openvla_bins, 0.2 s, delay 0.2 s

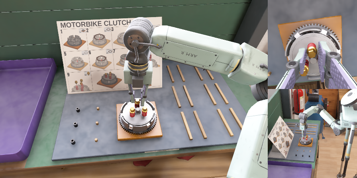R 14 33 626, 0 69 72, 100 3 -3, 21. Camera 590, 0 -69 -72

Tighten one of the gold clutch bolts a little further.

128 124 122 128 107 106 44
